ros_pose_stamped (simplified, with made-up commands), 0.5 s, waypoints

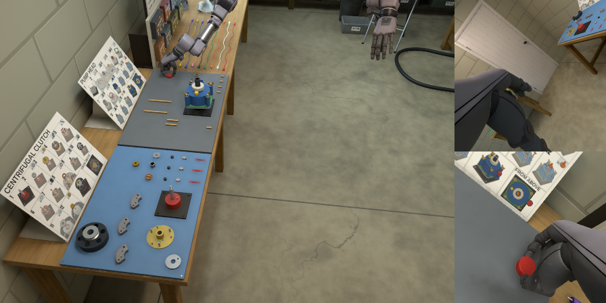R 376 -639 15, 0 0 -100, 19 -98 0, 14, tips 12 26 124, 22 66 125, 5 43 71, -11 40 63, -27 38 56. L 522 387 407, 26 20 -94, -95 24 -21, 96, tips 15 12 123, 26 -105 124, 5 -106 125, -16 -106 122, -40 -102 103. Base. Camera 2026 210 1213, -68 -21 -70, -29 96 0
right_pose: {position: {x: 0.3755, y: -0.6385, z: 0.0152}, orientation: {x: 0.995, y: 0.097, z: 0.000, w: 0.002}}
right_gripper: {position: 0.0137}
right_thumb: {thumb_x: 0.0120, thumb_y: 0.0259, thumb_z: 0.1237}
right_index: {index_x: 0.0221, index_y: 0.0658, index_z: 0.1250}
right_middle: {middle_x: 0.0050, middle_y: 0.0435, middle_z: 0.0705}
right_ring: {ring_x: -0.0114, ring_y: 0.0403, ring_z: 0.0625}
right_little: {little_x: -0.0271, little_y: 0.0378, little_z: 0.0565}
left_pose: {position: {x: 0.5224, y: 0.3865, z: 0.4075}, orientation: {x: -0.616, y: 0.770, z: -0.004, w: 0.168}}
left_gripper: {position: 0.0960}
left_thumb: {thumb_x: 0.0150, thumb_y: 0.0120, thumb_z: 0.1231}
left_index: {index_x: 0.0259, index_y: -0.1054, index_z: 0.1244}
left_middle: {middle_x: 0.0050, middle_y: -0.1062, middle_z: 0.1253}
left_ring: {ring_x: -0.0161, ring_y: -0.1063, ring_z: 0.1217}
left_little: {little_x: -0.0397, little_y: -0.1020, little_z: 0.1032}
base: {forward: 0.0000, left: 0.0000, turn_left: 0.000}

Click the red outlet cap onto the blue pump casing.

right_pose: {position: {x: 0.3755, y: -0.6385, z: 0.0162}, orientation: {x: 0.995, y: 0.097, z: 0.000, w: 0.002}}
right_gripper: {position: 0.0000}
right_thumb: {thumb_x: 0.0193, thumb_y: 0.0529, thumb_z: 0.1148}
right_index: {index_x: 0.0202, index_y: 0.0392, index_z: 0.1142}
right_middle: {middle_x: 0.0050, middle_y: 0.0435, middle_z: 0.0646}
right_ring: {ring_x: -0.0115, ring_y: 0.0413, ring_z: 0.0569}
right_little: {little_x: -0.0272, little_y: 0.0388, little_z: 0.0525}
left_pose: {position: {x: 0.5223, y: 0.3865, z: 0.4073}, orientation: {x: -0.616, y: 0.770, z: -0.004, w: 0.168}}
base: {forward: 0.0002, left: 0.0001, turn_left: 0.000}
